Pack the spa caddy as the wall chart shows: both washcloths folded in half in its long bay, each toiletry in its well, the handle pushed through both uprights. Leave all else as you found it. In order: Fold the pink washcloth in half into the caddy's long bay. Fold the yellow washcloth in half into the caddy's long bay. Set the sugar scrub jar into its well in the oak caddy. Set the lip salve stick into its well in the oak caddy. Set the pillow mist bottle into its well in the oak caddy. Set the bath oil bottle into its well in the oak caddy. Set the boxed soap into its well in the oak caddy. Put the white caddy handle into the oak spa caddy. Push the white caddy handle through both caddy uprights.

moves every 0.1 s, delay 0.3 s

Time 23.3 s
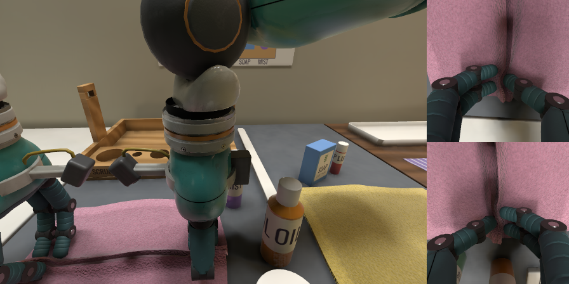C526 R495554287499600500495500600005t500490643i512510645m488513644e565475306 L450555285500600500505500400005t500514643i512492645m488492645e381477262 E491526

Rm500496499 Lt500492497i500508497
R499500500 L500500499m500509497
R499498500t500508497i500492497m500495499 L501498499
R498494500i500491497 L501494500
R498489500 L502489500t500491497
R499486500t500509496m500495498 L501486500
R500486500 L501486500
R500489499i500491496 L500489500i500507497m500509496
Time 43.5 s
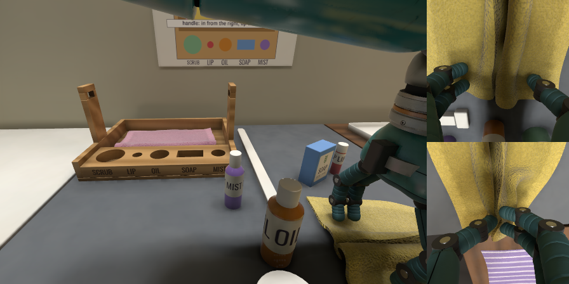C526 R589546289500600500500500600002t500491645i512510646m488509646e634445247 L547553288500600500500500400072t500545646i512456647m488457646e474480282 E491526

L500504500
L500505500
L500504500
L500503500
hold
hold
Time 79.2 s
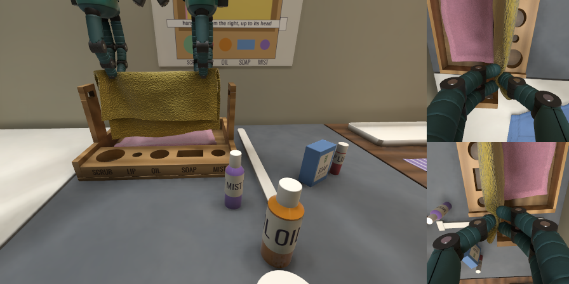C526 R493508351500600500495500600000t500489647i512506647m488507648e554457307 L451509350500600501505501400000t500509647i512495648m488494647e413459285 E491526

R499504503 L500503503
R499508507 L499507507
R499512511 L499512512
R499516515 L499516515
R499519515502500500500 L499519515501500500500
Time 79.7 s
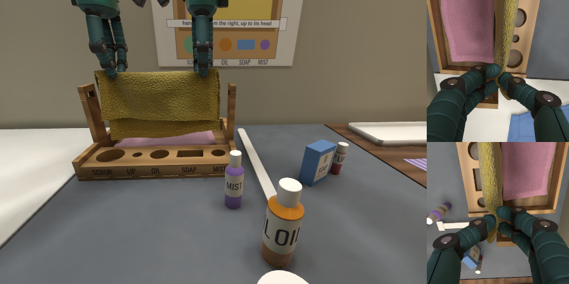C526 R493509352500600500495500600000t500489647i512506647m488507648e552458307 L451510351500600501505501400000t500509647i512495648m488494647e414459285 E491526

R499520513503500500500e493506499 L499521513502500501500
R499521511504500500500 L500521512504500501500
R499521511504500500500 L500521511505500500500
R499521512505500500500 L499521511505500500500
R499519513506500500500 L499519512505500500500
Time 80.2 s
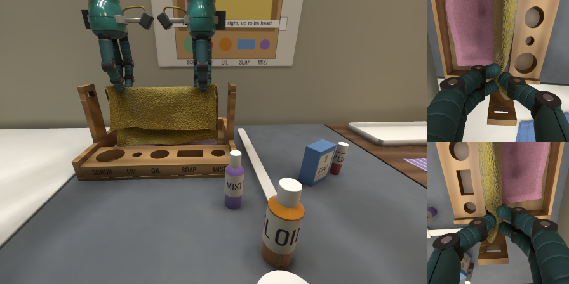C526 R492519359500600503495497600000t500489647i512506647m488507648e547462306 L450520358499600502505502400000t500509647i512495648m488494647e421464288 E491526

R500515510505500500500 L500514511504500500500
R500510507503500501500 L499510508503500501500
R500504504 L499505504502500501500
R500501501501500500500
hold
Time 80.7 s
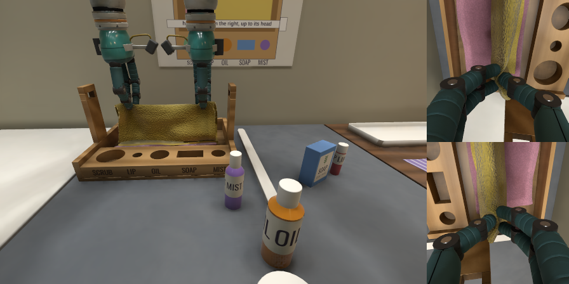C526 R492529365500599511496489599000t500489647i512506647m488507648e546467306 L450529364500599510505510401000t500509647i512495648m488494647e424469288 E491526

R500500500
hold
hold
hold
R500499502501500500500 L500500502502500500500
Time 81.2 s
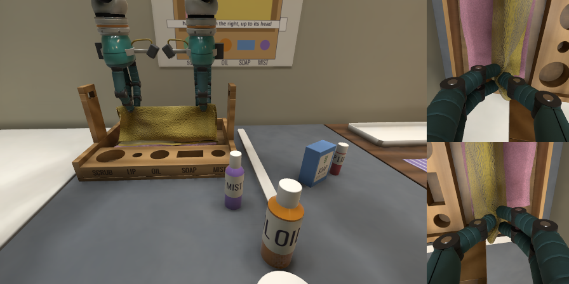C526 R492530366500599512496488599000t500489647i512506647m488507648e546467306 L450530365499599512504512401000t500509647i512495648m488494647e424469288 E491526

R500499505503500500500 L500499505504500500500
R500499510506500500500 L499499509506500500500
R500499514508500501500 L498499513508500500500
R500502516509500501500 L499503514509500500500
R500506515508500500500 L499506514509500500500
R499507511506500500500 L499507511506500500500
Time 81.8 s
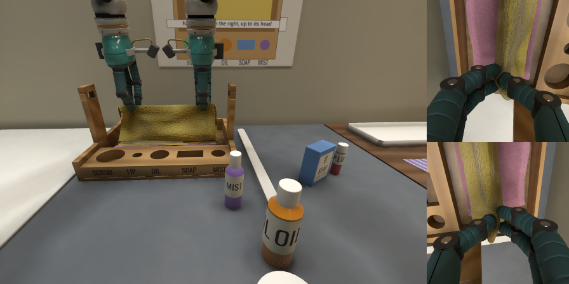C526 R492529369499598519496481598000t500489647i512506647m488507648e546467306 L450530368499598518504519402000t500509647i512495648m488494647e422469288 E491526

R499506507504500500500 L499506507504500500500
R500504503 L500504503
L500501501
hold
hold
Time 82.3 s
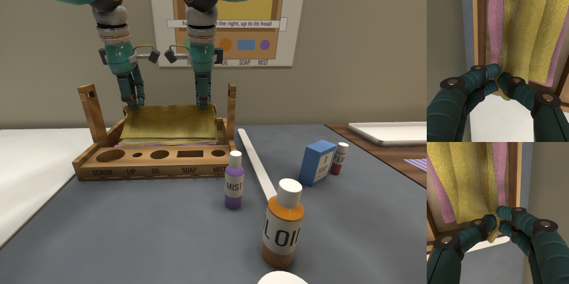C526 R492532375499596529496471596000t500490647i512506647m488507648e546469306 L449533374499595530504530405000t500509647i512495648m488494647e421471287 E491526

R500502500499500500500 L500503499498500500500
R500506500498500500500 L500506498496500500500
R500510500496500500500 L500510498494500500500
R500512500495500500500 L500512498493500500500
R500511500496500500500 L501511497493500500500
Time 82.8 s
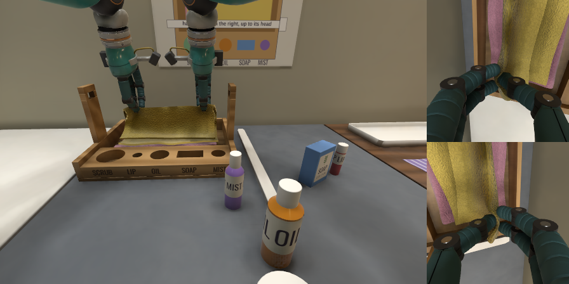C526 R491533375499596528496472596000t500490647i512506647m488507648e545470306 L449534373499596527504527404000t500509647i512495648m488494647e423472288 E491526

R501507500498500500500 L501507497495500500500
R500503500499500500500 L500503498
hold
hold
hold
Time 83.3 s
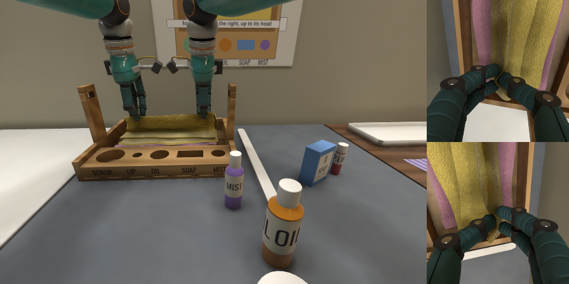C526 R492538375499598522496478597000t500490647i512506647m488507648e540473304 L450538372499598518504518402000t500509647i512495648m488494647e433473289 E491526

R500495498499500500500 L500495499
R501489496 L500489497
R500480492498500500500 L500479494499500500500
R501474489496500500500 L501473490498500500500
R501473484493500500500e507482502 L501473484496500500500
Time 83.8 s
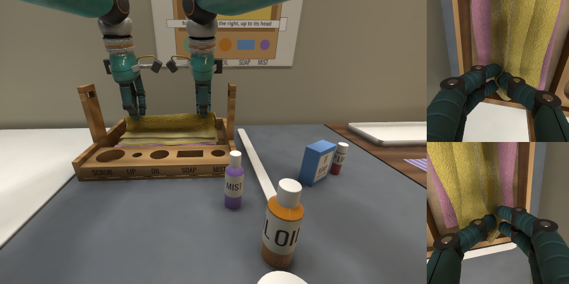C526 R492536374499598521496479598000t500490647i512506647m488507648e541471305 L449536371499598518504518402000t500509647i512495648m488494647e430472289 E491526

R501477480490500499500 L501479478492500500500
R501483477488500499500 L501485475488500499500
R501490477486500499500m500486493 L502491475487500499500
R501496483489500499500 L501496480489500499500
R500498489493499500500 L501499487493500500500
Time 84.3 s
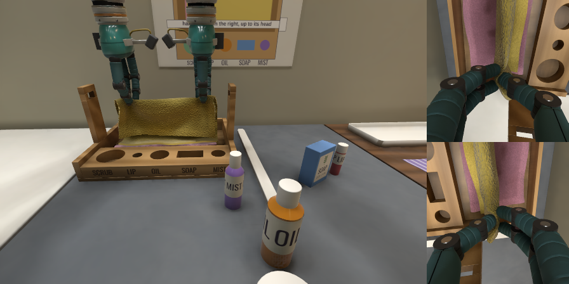C526 R492523364500600507496493600000t500489647i512506647m488507648e544464306 L450524362499600506504506400000t500509647i512495648m488494647e423466288 E491526

R500502498 L500503497
R500506505501500500500 L500507504500500500500
R500510511504500500500 L499512510502500500500
R500513514506501500500 L499516513503500500500
R499514515507500500500 L499516515505500500500
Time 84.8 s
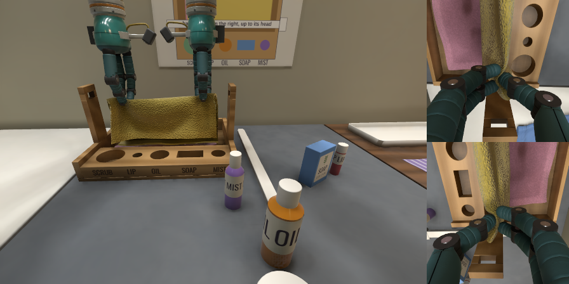C526 R492523360500600496495504600000t500489647i512506647m488507648e541464305 L450525356500600496505496400000t500509647i512495648m488494647e425466288 E491526

R499513514507500500500 L499514514506500501500
R500510512506500500500 L499511512505500501500
R500508508504500500500 L500509509504500500500
R500504505
R500502501501500500500 L500501502
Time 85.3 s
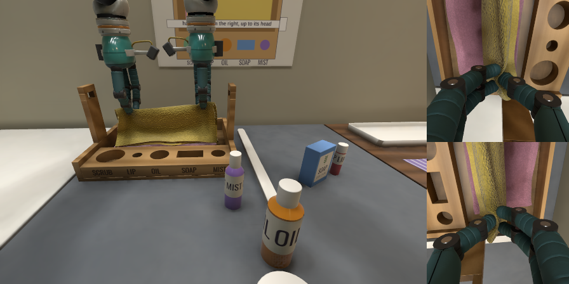C526 R492530368500600508495492600000t500489647i512506647m488507648e538468305 L450532364499600504504504400000t500509647i512495648m488494647e431469289 E491526

hold
hold
hold
hold
R499502503502500501500 L499503502501500500500
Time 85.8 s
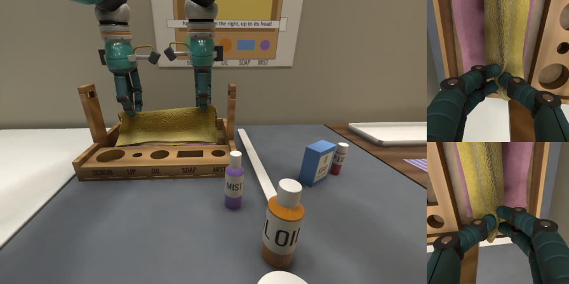C526 R492531369500600510496490599000t500489647i512506647m488507648e539469305 L450533365500600506505506400000t500509647i512495648m488494647e431470289 E491526

R499505506503500501500 L499505506503500500500
R500509509505500500500 L500509510505500501500
R500512512508500500500 L499511513507500501500
R499515513509500501500 L498513514508500500500
R499515513508500501500 L498514514509500500500
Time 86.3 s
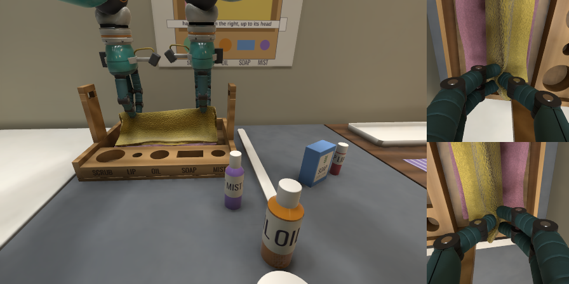C526 R492533371499599514496486599000t500489647i512506647m488507648e539470305 L450535368499599510505510401000t500509647i512495648m488494647e432471289 E491526

R499515513507500500500 L499514514508500501500
R500515512507500500500 L499514513508500501500
R500512509506500500500 L500511510506500500500
R500508507504500500500 L499507507504500500500
L500503504
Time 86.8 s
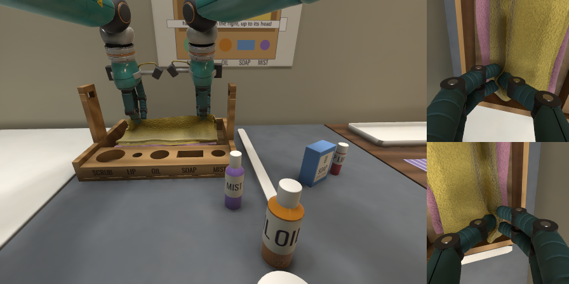C526 R491541378499596528496472596000t500490647i512506647m488507648e538475304 L449543375499597525504525403000t500509647i512495648m488494647e432476289 E491526

L500502501501500500500
R500500500 L500500500
hold
hold
Rt500516492 Li500513494
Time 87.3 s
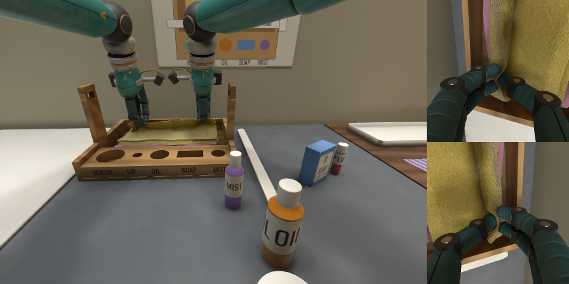C526 R491543380499595532496468595000t500490647i512506647m488507648e538476304 L449545377499596529504529404000t500509647i512495648m488494647e433477289 E491526

R500499500t500509495i500495497m500494496 L500499500t500491495i500505496m500504497
R500498500t500495498i500508499m500508498 L500498500t500506498i500491498m500491499
Rt500485499i500517499m500516499 L500498500t500516499i500482499m500482500
R500497500t500484499i500518499m500518499 L500497500501500500500t500518500i500480500m500481500
R500494500501500501500t500488500 L500494500502500500500i500486500m500487500
R500487499502500501500t500495500i500506500m500506500 L500488499504500501500t500505500
R501481498502500500500e515486505 L500481498505500501500i500498500m500499500
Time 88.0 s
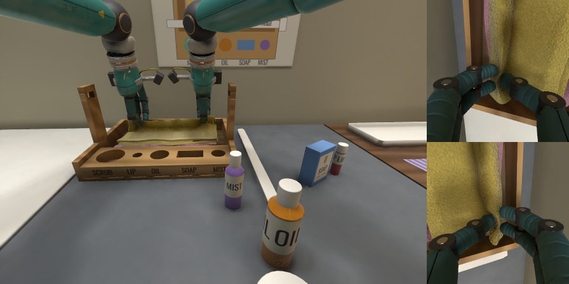C526 R491543380499595532496468595018t500481645i512516646m488516647e538476304 L449544377499596529504529404017t500518645i512484647m488483647e431477288 E491526

R500479494e515483505 L500478494
R500481491e515486503 L500480491
R500486493500500500500 L500485493
R501491496 L500491496
R500497498 L500497498
